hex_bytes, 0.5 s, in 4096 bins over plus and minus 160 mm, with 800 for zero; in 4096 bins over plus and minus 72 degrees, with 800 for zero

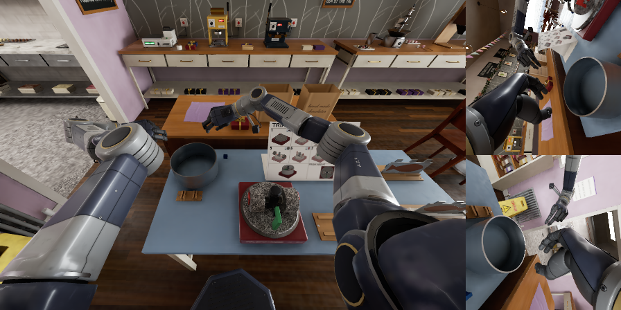R -86 423 550, -44 81 37, -86 -26 -45, 30, tips 15 26 124, 23 71 125, 6 71 125, -10 40 65, -21 39 59. L -309 430 491, 19 77 61, -96 28 -5, 28, tips 15 -27 124, 23 -74 126, 6 -67 125, -10 -40 66, -22 -39 59. Base. Camera 686, 0 73 68, 100 0 0

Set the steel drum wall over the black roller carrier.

8337EC8487F87A1828B1A7FE7EA80A8007EC8098007DF80D8018057FE7F98078008007FE800800800800AFC7F587881D8008227FA8067BA8107FA800817800805816800800800
